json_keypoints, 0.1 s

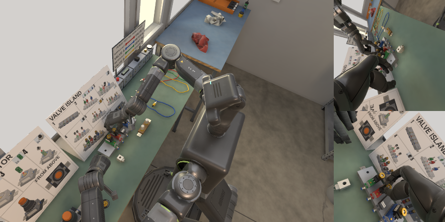R 435 24 99, -1 0 -100, 87 49 -1, 8, tips 18 37 123, 23 57 124, 7 64 126, -10 40 63, -21 40 57. L 381 236 108, 42 2 -91, 0 100 2, 29, tips 15 -25 125, 24 -69 125, 6 -69 125, -10 -40 66, -21 -39 59. Base. Camera 92 487 1065, 14 -59 -79, -89 -43 17
{"right": {"points": [436.1, 23.6, 219.5, 422.3, 17.1, 99.6, 446.8, 30.8, 99.3], "thumb": [17.7, 37.4, 123.1], "index": [23.1, 57.2, 124.2], "middle": [6.6, 63.7, 125.6], "ring": [-10.0, 39.9, 63.5], "little": [-21.3, 39.6, 57.4]}, "left": {"points": [329.5, 233.8, 217.1, 380.5, 260.2, 108.9, 380.6, 211.6, 108.0], "thumb": [15.3, -25.1, 124.5], "index": [23.5, -68.9, 125.3], "middle": [5.9, -68.5, 124.8], "ring": [-10.3, -39.9, 65.7], "little": [-21.4, -39.2, 59.3]}, "base": [0.0, 0.0, 0.000]}

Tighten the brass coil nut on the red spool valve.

{"right": {"points": [436.5, 23.7, 219.7, 426.0, 22.2, 99.7, 445.8, 25.2, 99.6], "thumb": [18.1, 60.5, 113.3], "index": [21.5, 47.1, 120.7], "middle": [5.4, 46.6, 117.9], "ring": [-10.0, 40.0, 61.6], "little": [-20.2, 39.5, 55.8]}, "left": {"points": [329.5, 233.8, 217.0, 380.6, 260.2, 108.9, 380.7, 211.6, 108.0], "thumb": [15.4, -24.7, 124.3], "index": [23.5, -68.7, 125.2], "middle": [5.9, -67.9, 124.8], "ring": [-10.3, -39.9, 65.2], "little": [-21.2, -39.2, 58.7]}, "base": [-0.1, 0.1, 0.000]}
